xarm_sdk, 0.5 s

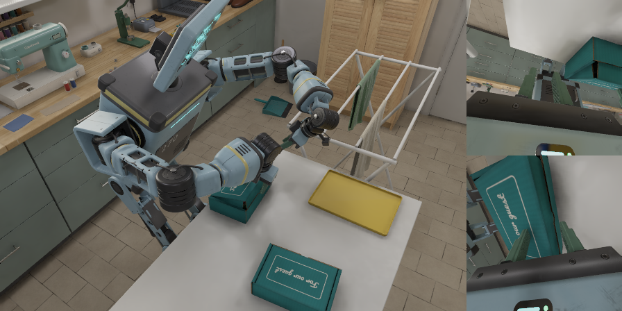R 447 -29 100, -23 10 -97, 97 1 -23, 56. L 458 192 129, -66 -1 -76, 4 -100 -2, 30. Base. Camera 848 -809 998, -40 64 -66, 87 50 -4
right.set_servo_cartesian([447.1, -29.0, 100.3, -166.9, -5.8, 89.4])
right.set_gripper_position(429)
left.set_servo_cartesian([458.0, 191.5, 129.4, -178.6, 40.9, 3.3])
left.set_gripper_position(232)
base.move(0.0, 0.0, 0.0)

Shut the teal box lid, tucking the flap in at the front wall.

right.set_servo_cartesian([459.7, -29.0, 79.5, -170.4, -5.8, 89.6])
right.set_gripper_position(467)
left.set_servo_cartesian([458.0, 191.6, 129.3, -178.5, 40.9, 3.4])
